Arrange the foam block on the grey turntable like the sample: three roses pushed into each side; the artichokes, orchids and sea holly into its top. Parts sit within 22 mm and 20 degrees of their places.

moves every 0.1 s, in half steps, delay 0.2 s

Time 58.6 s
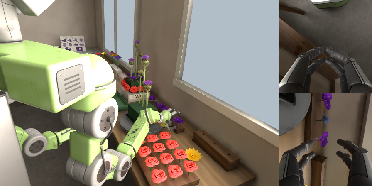C524 R559645486571541558531409526062t519461646i518539647m482539647r482461647e481634381 L449708470523597504413519545000t518507646i518494646m482494646r482507646e388633408

hold
hold
R497498500
hold
hold
hold
Lm500503499
Lm500503499
Lm500503499
Lm500503498
Li500503499
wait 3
R498500501t500505500i500495500m500495500r500505500
R497500502500498500500
R495502504t500505500i500495500m500495500r500505500
R498502504t500505500i500495500m500495500r500505500
R499502506t500505500i500495500m500495500r500505500
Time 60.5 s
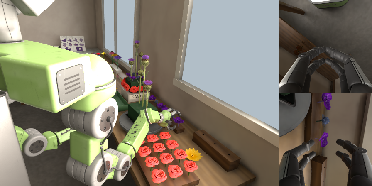C524 R559646486570541559531409526054t519465646i518535647m482536647r482465647e481634382 L449708470523597504412519545000t518507646i518494646m482494646r482507646e388633408

R502504506t500505500i500495500m500495500r500505500
R510508510t500505500i500495500m500495500r500505500
R519510516t500505500i500495500m500495500r500505500
R525514521t500505500i500495500m500495500r500505500 Lr500497499
R529516523t500505500i500495500m500495500r500505500
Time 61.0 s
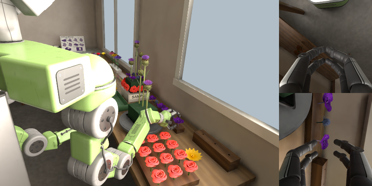C524 R561647489570541559531409526040t519472646i518529647m482529647r482472647e483633385 L449708470523597504413519545000t518507646i518494646m482494646r482507646e388633408

R528516522t500505500i500495500m500495500r500505500
R521510519t500505500i500495500m500495500r500505500
R513506511t500505500i500495500m500495500r500505500
R507502503t500505500i500495500m500495500r500505500
R503500500t500505500i500495500m500495500r500505500
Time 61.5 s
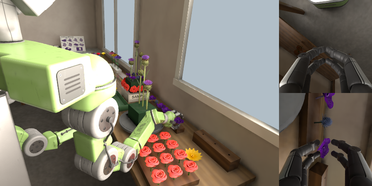C524 R568652495570541559531409526025t519480646i518522647m482522647r482479647e487631391 L450708470523597504412519545000t518507646i518494646m482494645r482507646e388633408

Rt500505500i500495500m500495500r500505500
Rt500505500i500495500m500495500r500505500
R499496498t500505500i500499500m500495500r500506500
R498486497t500499500m500495500r500501499
R498474497m500495500r500500499
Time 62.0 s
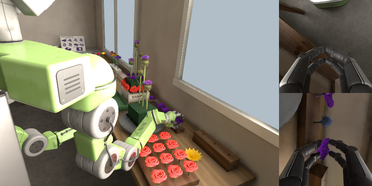C524 R569652495570541559531409526014t519487647i518517647m482515647r482485647e488631391 L449708470523597504413519545000t518507646i518494646m482494645r482507646e388633408

R497464500t500504499i500493498m500496499r500506498 Li500504499
R497460500t500508498i500490497m500495498r500511497
R499460498t500507498i500493497m500498498r500509497
R498468497t500505498i500493498m500496498 Li500504498r500496499
R499480498t500503499m500495498
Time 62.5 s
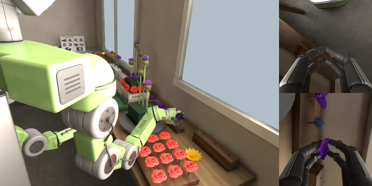C524 R568644496570541559531409526010t519489647i518515647m482513647r482487647e488629391 L449708470523597504412519545000t518507646i518494646m482494645r482507646e388633408

Rm500494498r500504499
hold
R499498498
R496494495500502500500t500504498i500492497m500492497r500507498
R484482482498506501500t500507497i500489496m500490496r500510497
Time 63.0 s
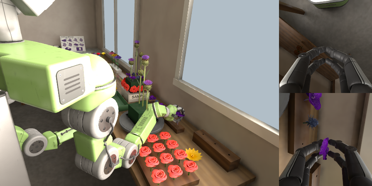C524 R568641496570541559531409526010t519489647i518515647m482513647r482487647e488628392 L449708470523597504412519545000t518507646i518494646m482494646r482506646e388633408

R469466468498512501500m500489495r500511496
R454450454497520502500i500488495m500488495
R440440445495524504500t499508496i500486494m500487494r500512495
R428430438495528504500m500487494
R419424433497530502500
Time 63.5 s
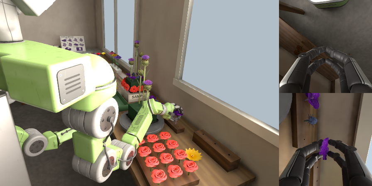C524 R561634488575543550536410524009t519489646i518515647m482512646r482488647e483628388 L450708470523597504412519545000t518507646i518494646m482494646r482506646e388633408

R411424436497532502500r500513495
R403426442498530501500
R393432452502528499500
R384442466505524496500
R376462493510514490500 Li500503499
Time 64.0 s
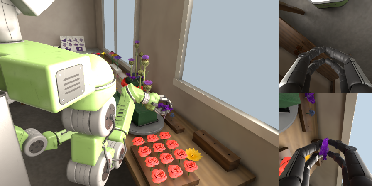C524 R538614471584545529542411516009t518489646i518514646m482512646r482488647e473625388 L449708470523597504412519545000t518507646i518494646m482494646r482506646e388633408

R375482522514504485500
R379504548514494482500
R387516565515486479500
R393522578512482479500 Li500503498
R399522586507478483500
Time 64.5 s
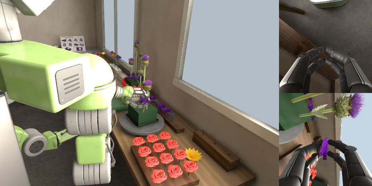C524 R506609476590532529532405504009t518489646i518514646m482512646r482488647e461625391 L449708470523597504412519545000t518507646i518494646m482494646r482506646e388633408

R414516592501474487500
R431512595494474492500
R471510586492478496500
R511510569493484497500
R530508545
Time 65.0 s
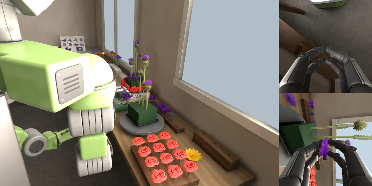C524 R484613500586520547519402507009t518489646i518514646m482512646r482488647e454621402 L449708471523597504412519545000t518507646i518494646m482494646r482506646e388633408

R530504525498496501500
R521502509
R508498501500498500500
hold
Li500504499
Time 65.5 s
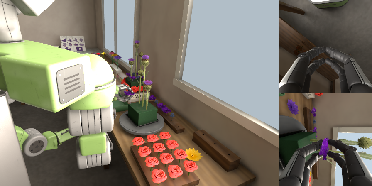C524 R490615510584521550518402511009t518489646i518514646m482512646r482488647e456620405 L449708471523597504413519545000t518507646i518494646m482494646r482506646e388633408

hold
hold
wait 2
R502498496
hold
hold
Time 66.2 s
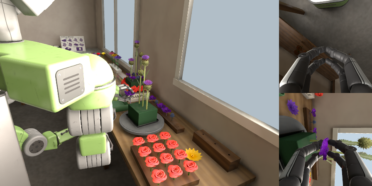C524 R490615510584521551518402511009t518489646i518514646m482512646r482488647e456620405 L449708471523597504413519545000t518507646i518494646m482494646r482506646e388633408

hold
R515508504510502497500
R527518510520504493500t500508497i500487495m500486494r500512495
R520524508515504497500
R508524501
R500524497502500499500
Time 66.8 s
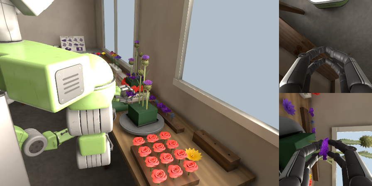C524 R493617511585514551515401502009t519489646i518514646m482512646r482488647e457621405 L449708470523597504413519545000t518507646i518494646m482494646r482506646e388633408

R499526496
R499522498
R502516499
R502510499
hold
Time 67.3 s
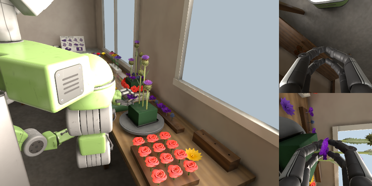C524 R494622511585513550515401501009t519490646i518515646m482513646r482488646e458623405 L449708470523597504413519545000t518507646i518494646m482494646r482506646e388633408

hold
Lm500503499
R499502498498500501500t500505498i500489496m500489495r500509497
R499502498492498499500t500502499i500496499m500496499r500503499 Lr500497498
R500500497486498498500t500499500i500501500m500501500r500499500
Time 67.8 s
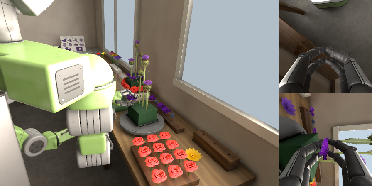C524 R494623511585513550515401501009t519490646i518515646m482512646r482488646e458623405 L449708470523597504413519545000t518507646i518494646m482493646r482506646e388633408

R499498496485498506500t500499500i500501500m500501500r500499500
R499496496486500518500t500498500i500501500m500502500r500499500
R496494495481500529500t500497500i500501500m500502500r500498500
R493490493477500539500t500493500i500504499m500505500r500494500
R487488489475500543500t500488500i500510499m500510500r500489500
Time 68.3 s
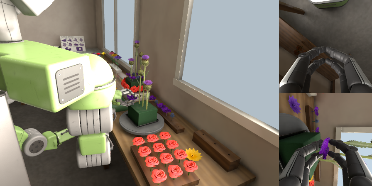C524 R493623511583526549522403513015t519488646i518518647m482515647r482486647e458620406 L449708471523597504413519545000t518507646i518494646m482493646r482507646e388633408

R485488489475500540500t500485501i500516499m500514500r500486500
R490492493484500526500t500489500i500510500
R498494497494500512500i500503500r500493500
hold
hold
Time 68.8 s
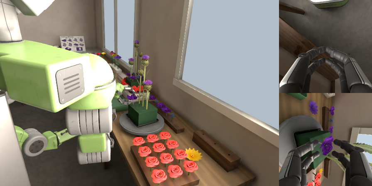C524 R490622509570558541550419530045t519471647i518532647m482529647r482471647e459611411 L449708471523597504413519545000t518507646i518494646m482493646r482507646e388633408

R498504497494500512500
R498510497486500522500
R499512496488500521500
R500518497494500512500
R500522497496500505500
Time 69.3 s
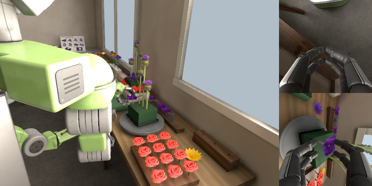C524 R490624509563568538558426535044t519471646i518530647m482530647r482470647e461608414 L449708470523597504413519545000t518507646i518494646m482493646r482507646e388633408

R500526497
R500524497i500495500 Lr500496499
R502518496i500493500
R503512498
Ri500491500
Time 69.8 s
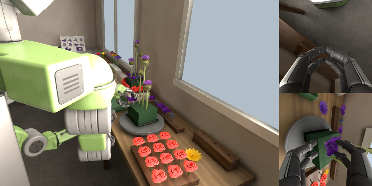C524 R489628509561570537561429536048t519471646i518535647m482531647r482470647e461609413 L449708470523597504413519545000t518507646i518494646m482493646r482507646e388633408

Ri500491499
Ri500491499
hold
Ri500492499
hold
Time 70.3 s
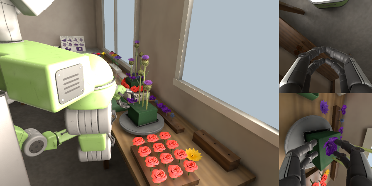C524 R489629509561570536561429536044t519471646i518531647m482530647r482470647e461609413 L449708470523597504413519545000t518507646i518494646m482493646r482506646e388633408

hold
hold
Ri500493498
hold
hold
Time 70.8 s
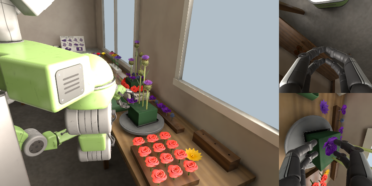C524 R489629509561571536561429536043t519471646i518530647m482530647r482470647e461609413 L449708470523597504413519545000t518507646i518494646m482493646r482506646e388633408

Ri500495499
hold
hold
Ri500496500
Ri500497500
hold
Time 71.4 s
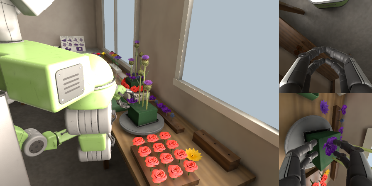C524 R489629509561571536561429536041t519471646i518528646m482530647r482470647e461609413 L449708470523597504413519545000t518507646i518494646m482493646r482506646e388633408

hold
R495482494i500497500
R489460488
R486432481502498499500i500501500
R486412471502496499500i500503500
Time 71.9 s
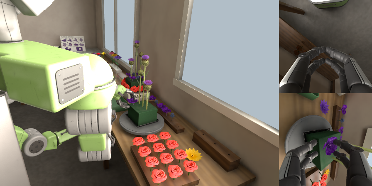C524 R489626508561571536561429536040t519471646i518527646m482530647r482470647e461608414 L449708471523597504413519545000t518507646i518494646m482493646r482506646e388633408

R489390464503492498500
R494380457503490498500
R500372456503488498500i500501500
R508370457502486496500 Li500503498
R518370460503484493500
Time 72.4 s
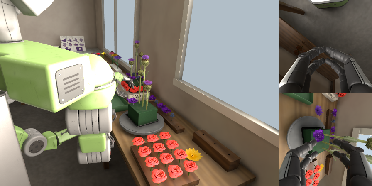C524 R486600500559569542557427538042t519471646i518529646m482530647r482470647e459600412 L449708470523597504413519545000t518507646i518494646m482493646r482506646e388633408

R531372460503480493500
R549380462501474492500 Li500503499
R568388468500468490500
R591406476498464487500
R611430483497460485500
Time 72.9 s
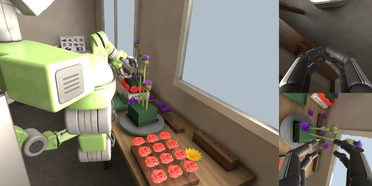C524 R494566491553564555543423547043t519471646i518529646m482530647r482470647e466587412 L449708471523597504413519545000t518507646i518493646m482493646r482506646e388633408

R623476492501458487500e600504492 Le501498502
R624522497503458490500e605538481 Le501496502
R613564502504462492500 Li500504499
R597588504506468495500
R581606506509472499500
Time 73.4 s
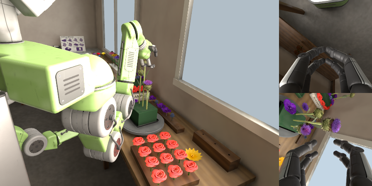C524 R524559489536560572515420559043t519471646i518529646m482530647r482470647e490591408 L449709470523597504413519545000t518507646i518493646m482493646r482506646e388633408

R570614508510476500500
R561620510511478502500
R557620510510480503500
R554624510510482503500
R550624511510484503500
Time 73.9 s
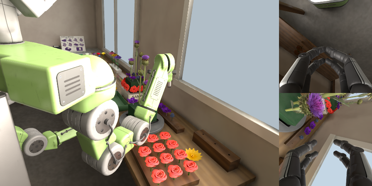C524 R544589492517553583501416554043t519471646i518529646m482530647r482470647e501612396 L449708470523597504413519545000t518507646i518494646m482493646r482506646e388633408

R544626510510484503500
R541624509511484505500
R539622509509486506500
R536614509508488504500
R530602508507490503500
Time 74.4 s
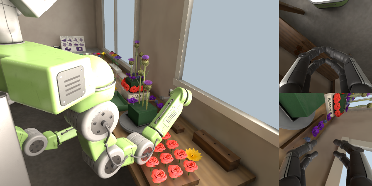C524 R557623495502546589497411546043t519471646i518529646m482530647r482470647e505623390 L450708470523597504413519545000t518507646i518494646m482493646r482506646e388633408

R525584507507492503500
R516560505504494502500
R510538503503496500500
R503518500
R497504500500500500500
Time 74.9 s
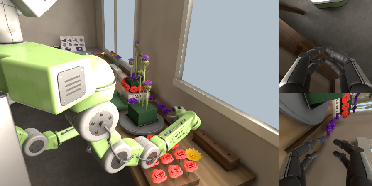C524 R564646497493541591497409541043t519471646i518529646m482530647r482470647e510625391 L450708470523597504412519545000t518507646i518494646m482493646r482506646e388633408

hold
hold
hold
hold
hold
hold
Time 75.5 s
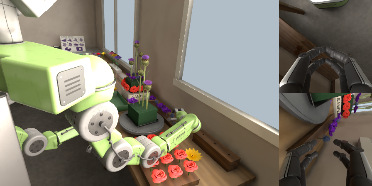C524 R565647497493541591497409541043t519471646i518529646m482530647r482470647e510625391 L450708470523597504412519545000t518507646i518494646m482493646r482506646e388633408

R494496499
hold
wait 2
R492506513t500504500i500495500m500495500r500506500
R488514528
R487518539500500500500t500504500m500495500
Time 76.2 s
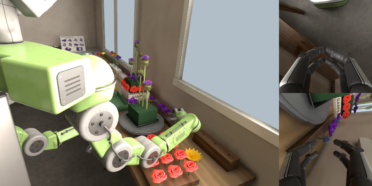C524 R564648499493541591497409540041t519471646i518529646m482530647r482471647e510625391 L450708470523597504412519545000t518507646i518494646m482493646r482506646e388633408

R487520544t500504500i500496500m500495500r500506500
R491516541t500504500i500496500m500495500r500506500
R492514533t500504500i500496500m500495500r500506500
R495508521t500504500i500496500m500495500r500506500
R497502510t500504500i500496500m500495500r500506500
